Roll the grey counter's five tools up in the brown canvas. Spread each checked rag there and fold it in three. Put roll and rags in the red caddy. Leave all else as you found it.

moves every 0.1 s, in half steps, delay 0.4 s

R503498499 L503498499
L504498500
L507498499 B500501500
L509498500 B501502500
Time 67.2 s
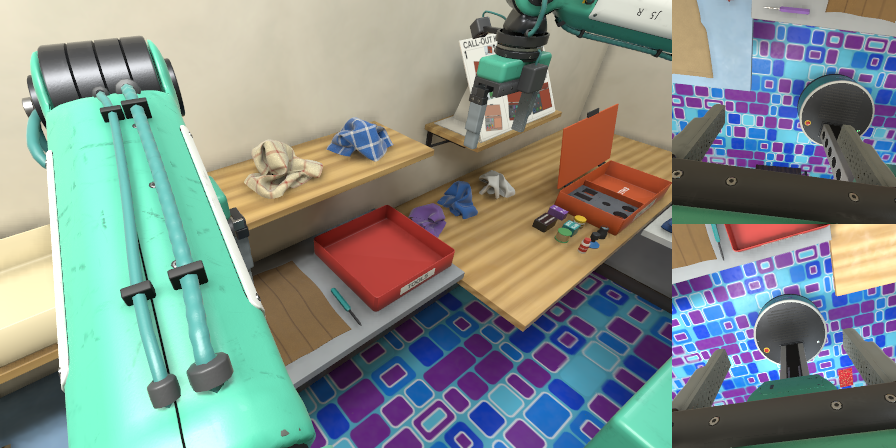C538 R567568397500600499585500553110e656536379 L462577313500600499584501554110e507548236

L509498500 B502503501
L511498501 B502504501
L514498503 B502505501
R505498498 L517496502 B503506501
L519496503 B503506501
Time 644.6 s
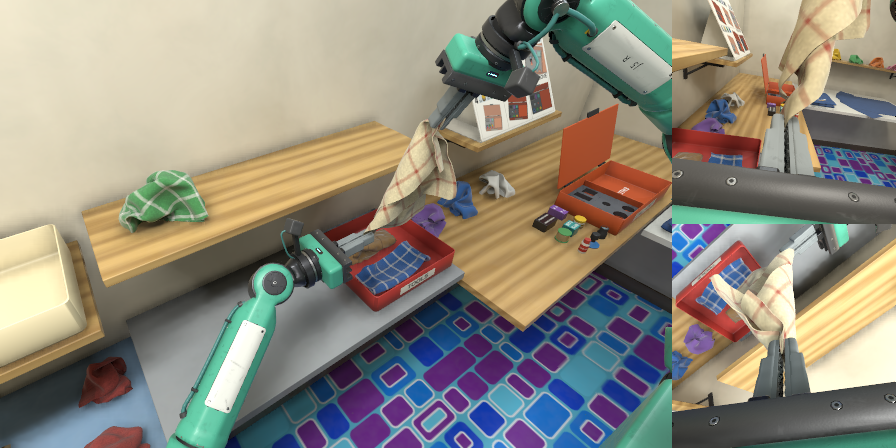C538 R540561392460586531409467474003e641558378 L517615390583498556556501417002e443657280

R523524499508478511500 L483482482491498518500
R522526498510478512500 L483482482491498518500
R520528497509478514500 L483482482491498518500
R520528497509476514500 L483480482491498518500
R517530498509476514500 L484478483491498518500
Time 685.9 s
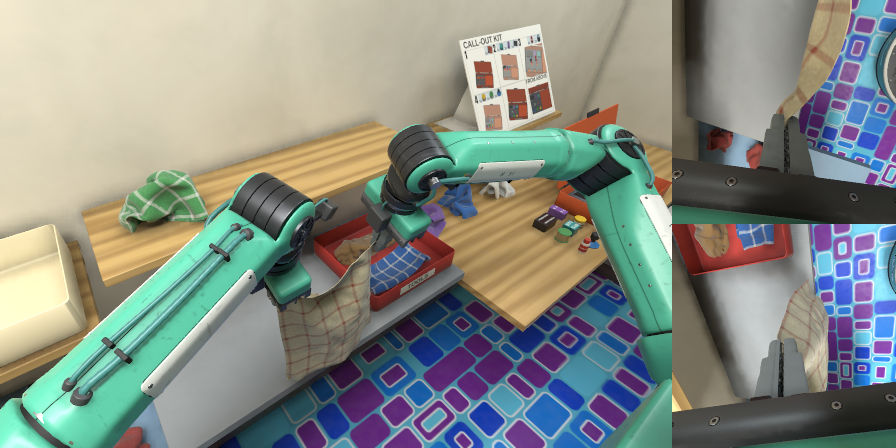C538 R519613378482595526556532423002e615577392 L476612347487595528556531423002e436582255

hold
hold
hold
hold
hold
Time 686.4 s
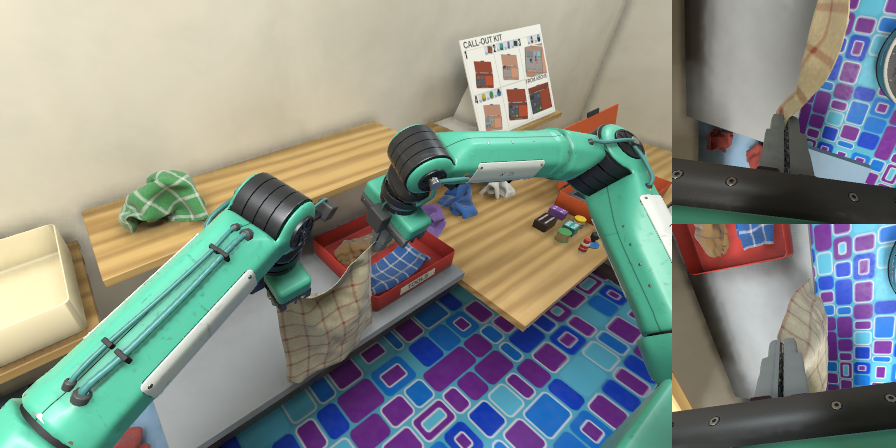C538 R519613378482595526556532423002e615577392 L476612347487595528557531423002e436582255

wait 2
R499502502 L500502500501500503500
R497510505501498503500 L497510505502500505500
R491526513503498506500 L489526512502498510500e503502508
R485542524508498511500 L483540520503494515500e502504513
R479556532510496515500 L474552527505494521500e502510522
R475562534509496516500 L470564532506494523500e500516525
R474566536509496516500 L468568535508492524500e502518530
R473566538512498515500 L468566535508492524500e503520533
R472566540512498515500 L467564537508494520500e501524532
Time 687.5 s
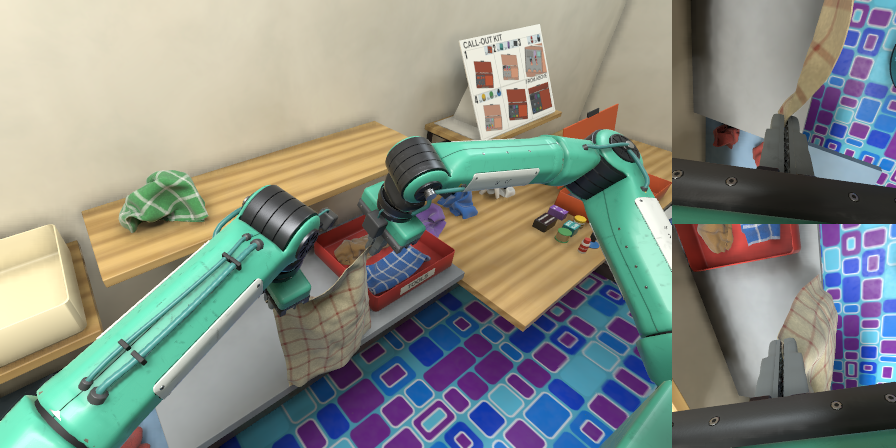C538 R515620383476593529555538426002e616583395 L473619351477593530555538426002e436583258

R470564540513498514500 L468564540509496516500e501528532
R468564544512498511500 L466564543510498515500e498532529
R465564545512500511500 L465564545512498511500e498536529
R466562548512500511500 L465562545513500509500
R467558546513500509500 L467560546513500509500
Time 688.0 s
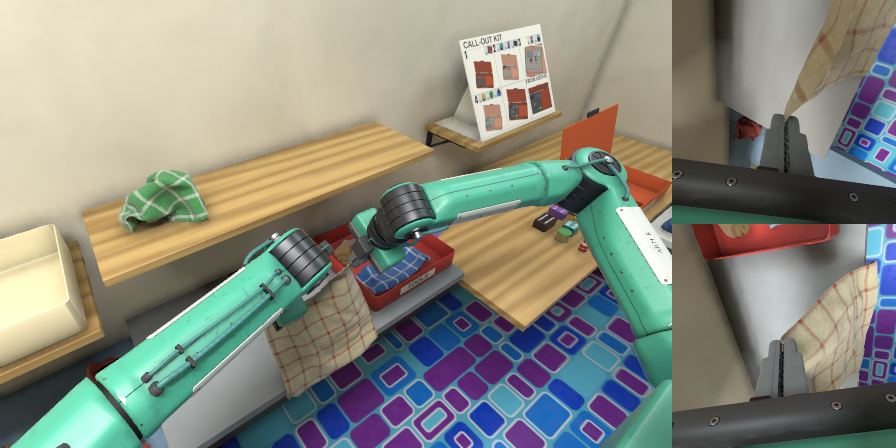C538 R507639394462585537550553431002e617594400 L463638362457584533550553432002e436589266

R468556544511500508500 L468558544511500508500
R469554542510500507500e478534504 L469556542510500507500
R471552541 L469550542
R472546540 L470544539
R473540538500500500500 L474538536498500499500
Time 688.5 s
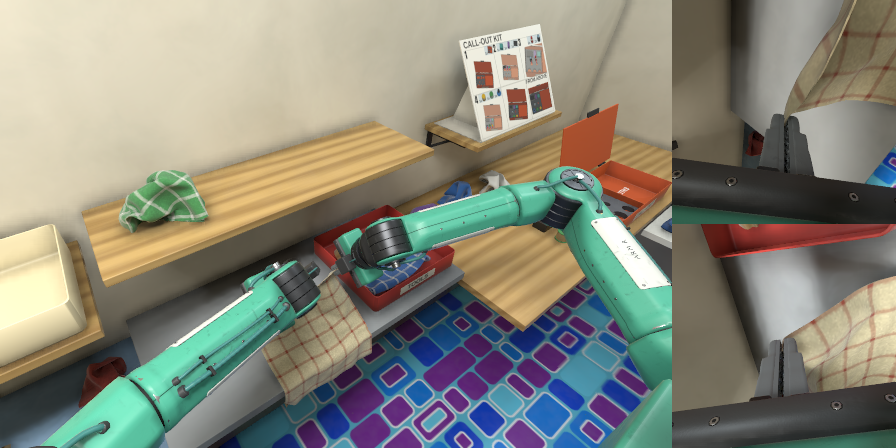C538 R498657406455576546546564438002e612605402 L453656375448575541545565439002e436599273

R473534533496500498500 L478534533497500496500
R477532531495500497500 L477534531497500496500e511522526
R477530531495500497500 L477532531496500495500e515518531
R480532530495500497500 L477530531495500497500
R480530530495500497500 L480530530493502496500
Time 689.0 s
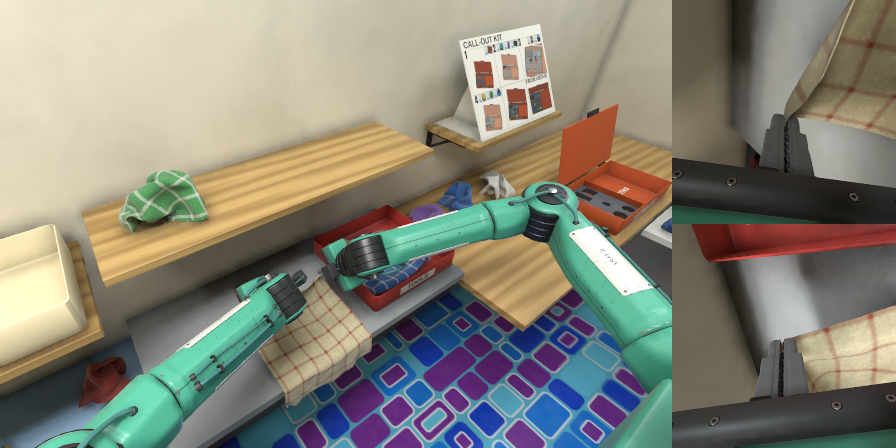C538 R490670417454574548544567440002e606612402 L446668385447573543544567440002e437606279

R482526526492500494500 L482526526492502494500
R482520522489500492500 L483520523491500491500
R485516519489500492500 L485516519489500490500
R486514518487500491500 L488514519487500491500
R489514517485500490500 L489510517487500491500
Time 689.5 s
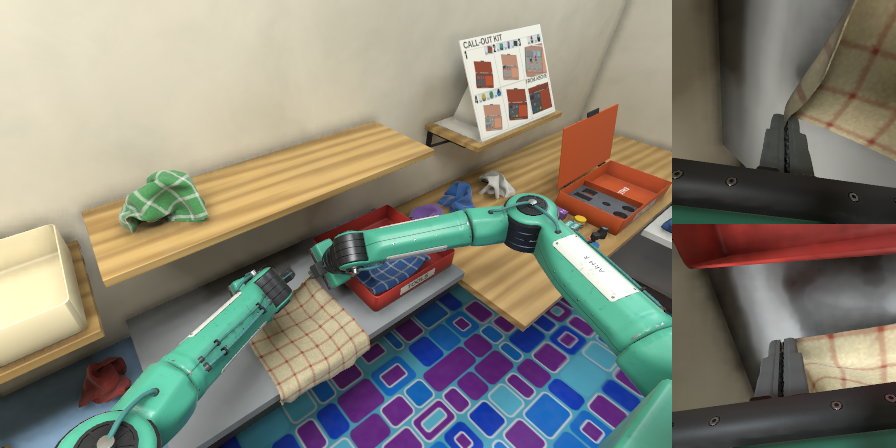C538 R483680426456578544547562436002e599617401 L439678394450577539546562436002e441612286

R489512517485500490500 L489512517487500491500
R489512517488500489500 L487512516487500491500
R490512515488500489500 L489510517487500491500
R491508513489500492500 L491510513489500492500
R493506510492500494500 L493506510490500493500
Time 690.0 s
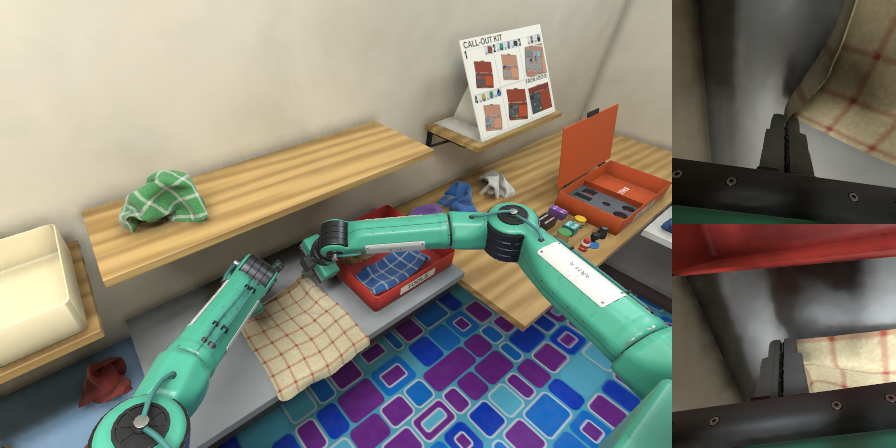C538 R479685432464587534552549429002e589621398 L434683401457586529551549430002e445617293

R495504504496500495500 L497502505
R499500502496500498500 L500500500498500499500
hold
hold
L503498499
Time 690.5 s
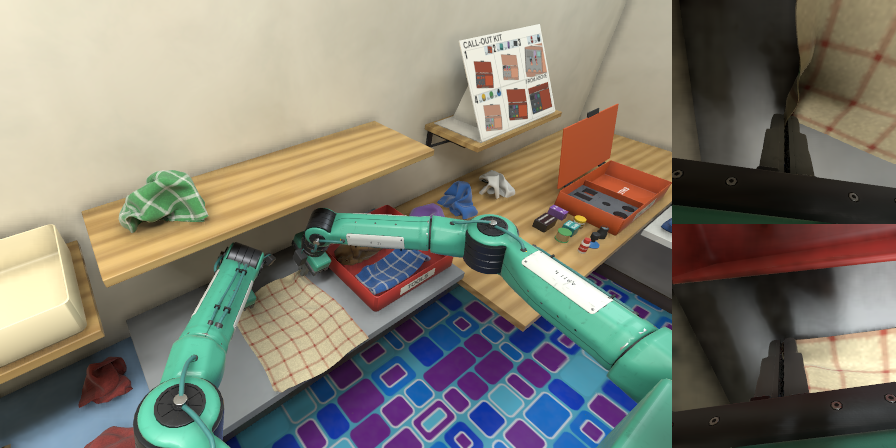C538 R475689437472593523556536425002e579625393 L431687405465592518555536425002e453622302

hold
hold
hold
hold
R501498498 L501498498
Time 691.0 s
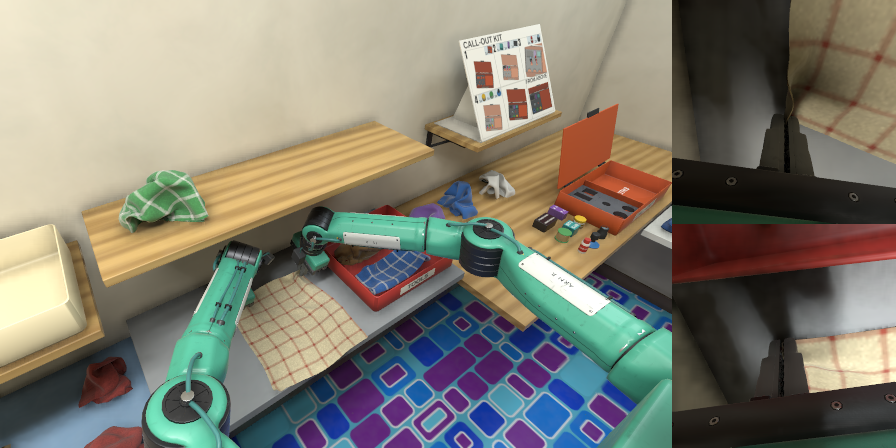C538 R475689437473594522556534424002e577626393 L431687405466592518555535424002e453622303

R501498503 L500500500
R500498504 L499500502498500499500
R500498504 L499500502
R501498503 L499500502
R502496501503502499500
R501496498
R501496498500500500500
R501498498 L499498497
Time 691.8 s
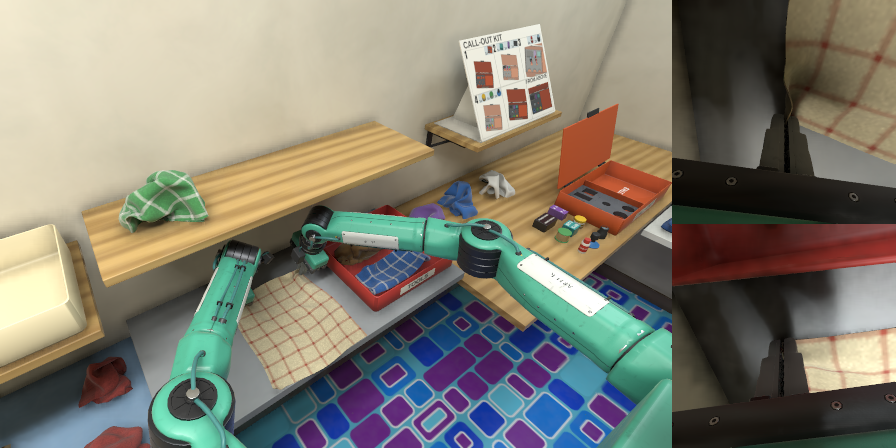C538 R475689439473594522556534424002e576626392 L430688406466593517555534424002e455623304

hold
hold
hold
hold
hold
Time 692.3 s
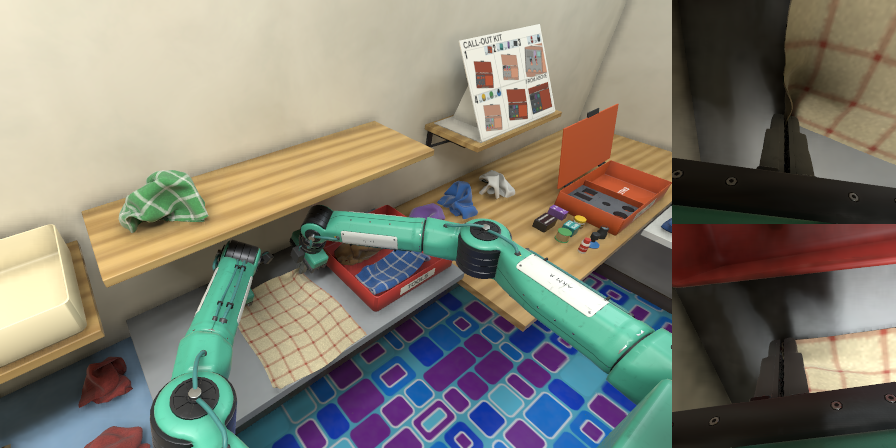C538 R474689439473594523555534424002e575626392 L430688407466593517555534424002e455623304

R504496497502500501500 L504496497502500501500
R505492496504500502500 L505492496504500502500
R506486492508500506500 L505486491509500505500
R510480489513500509500 L508480489515502506500e474480473
R513474484517500511500 L511474483520502509500
R515470481520502513500e541472517 L515470481522502509500
R517470477520502513500 L518470475521502511500
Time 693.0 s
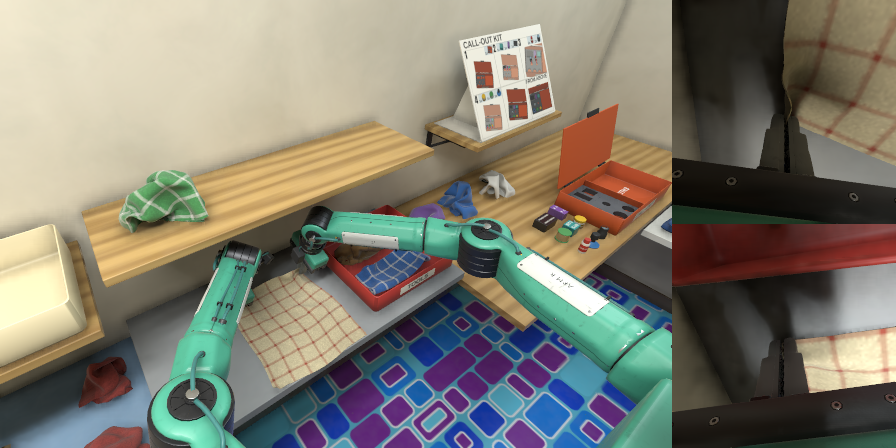C538 R474689439473593524555536425002e576626392 L430687406465592518555536425002e454623303

R521472473519500512500 L518470474519502510500
R523472469516500513500 L522474471517500511500
R524472467516500513500 L524474467517500511500
R525478466515500510500 L525478466515500510500
R525484466513500509500 L525484466511500508500
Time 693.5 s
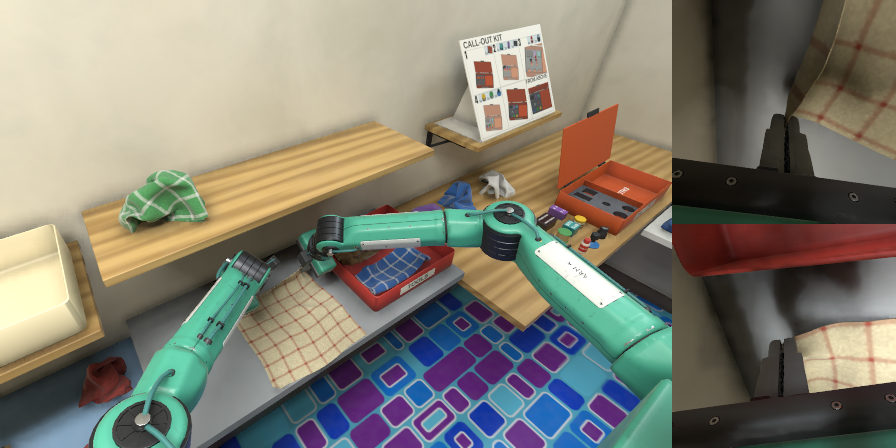C538 R478681434462583540549555433002e591617399 L434680401457583537549555433002e443614289

R525498466508500506500 L525498466508500506500
R525510466505500503500 L525508466504500505500
R523516469 L524516467
R522518471502500501500 L524518467502500501500
R521518473 L520520470e495506493
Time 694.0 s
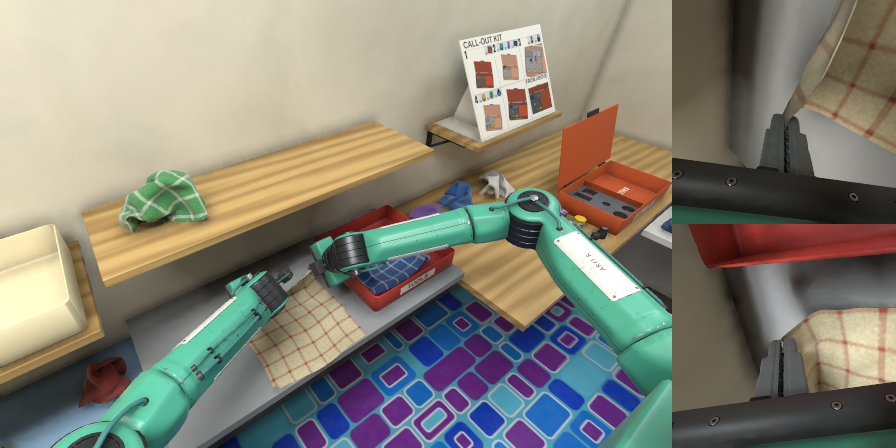C538 R484676426454573551543568441002e600614401 L440675393451573547544568441002e438611282

R518518475 L518520475
R516520479 L516518479
R515522481 L513520480
R512518481 L512518481
R512516481 L513516484
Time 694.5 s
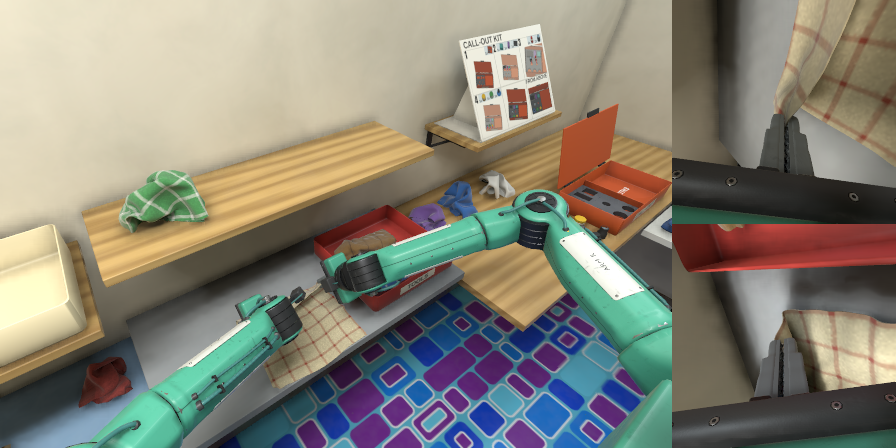C538 R490680417453571553542570443002e605616402 L446679385449570549542571443002e435612277

R512514486502500501500e502508501 L512514486
R511512488e500502500 L509512487
R507508490 L507508490
R504504493 L505504491
L503500495
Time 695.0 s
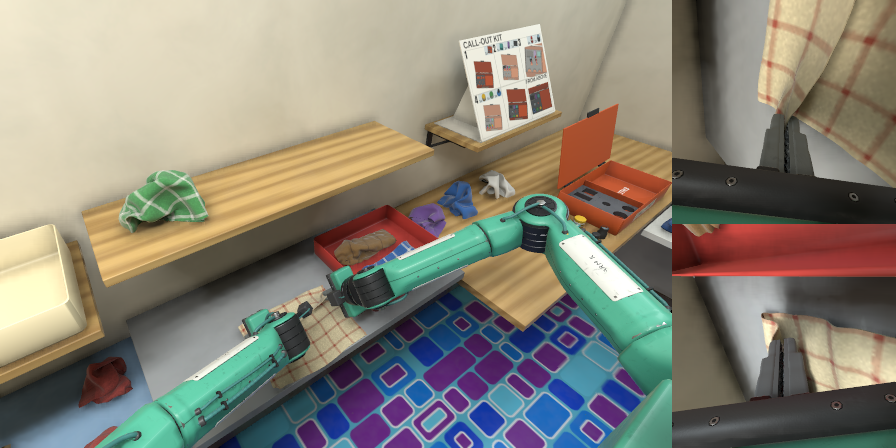C538 R494686412453571553542570442002e606619403 L450685380449570550542571443002e434614276

R504500497
hold
hold
hold
hold
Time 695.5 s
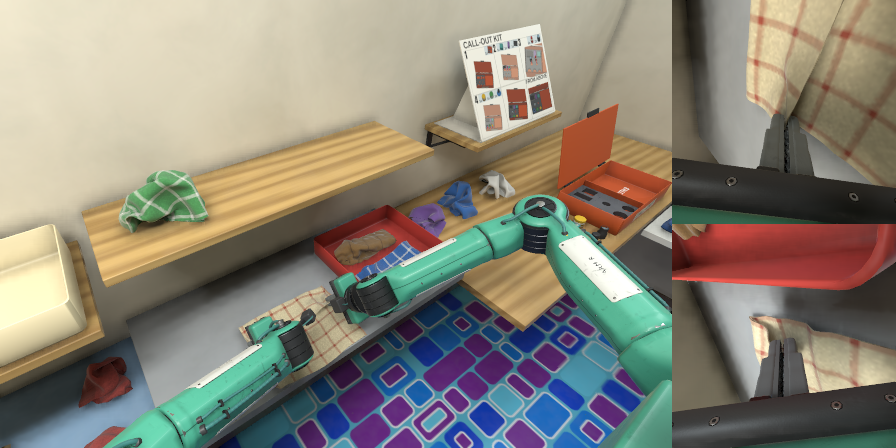C538 R495688410453571553542571443002e607619403 L451687378449570549542570443002e434616275

hold
R501498498
L500500500
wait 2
R500498500
R501498498 L501500498
R504500493 L503500495
R507500490 L507500490
R507500490 L508498489
R506502492 L507500490
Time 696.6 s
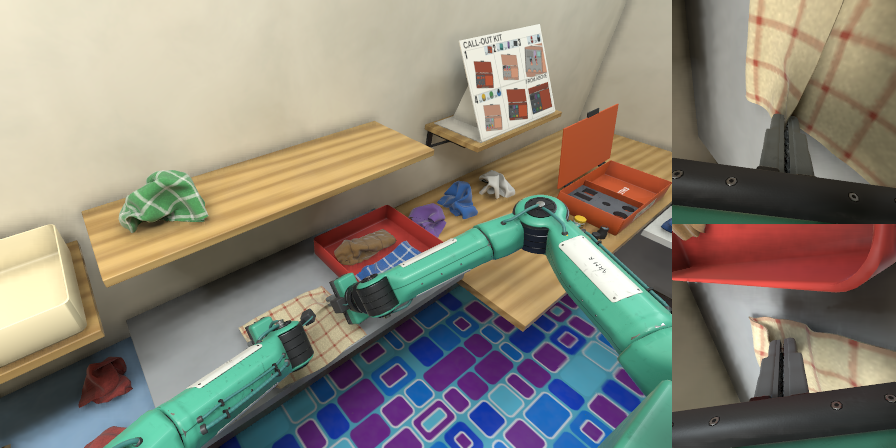C538 R496689410453571553542571443002e607619403 L451687378449571549542570443002e434616275

R506502492 L507500490
R507502490 L507500490
R506500489 L507500490
R504500493 L507500490
R502502496 L504500493
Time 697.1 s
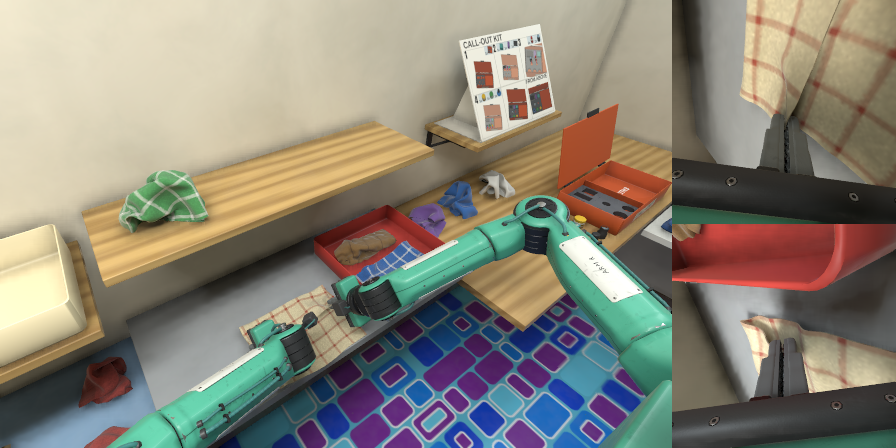C538 R497689409453571553542571443002e607620403 L452688376449570549542570443002e434616275

hold
hold
hold
L500502500
hold
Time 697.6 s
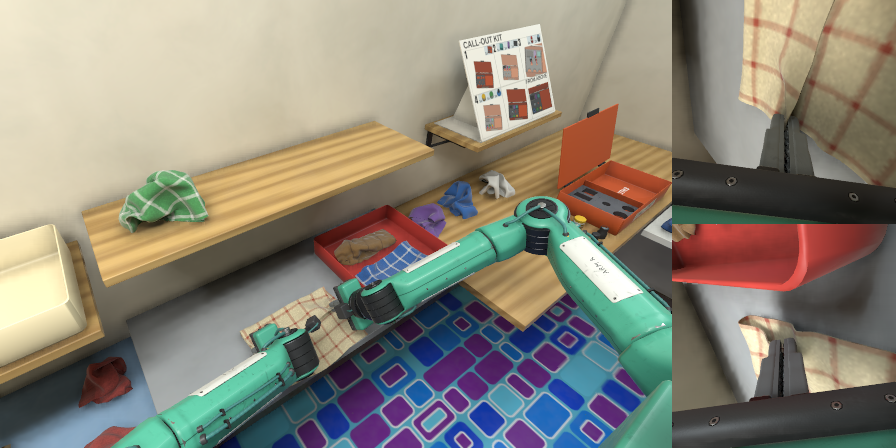C538 R498690407453570553542571443002e608620403 L454688374449570550542571443002e433617274

L501500498499500502500
hold
R503502495 L503502495
R506502492 L504502493
R507504490 L505504491
R506504492 L505504491
R506506492 L505506491
R506506492 L505506491
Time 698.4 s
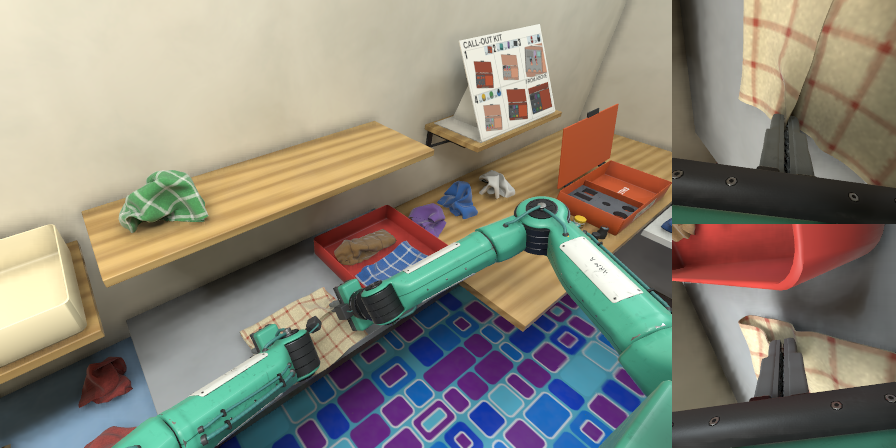C538 R498690407453570553542571443002e608620403 L454688374449570550541571443002e433617274

R507508490 L505508491
R506508492 L505508491
hold
R502508496
L501510498
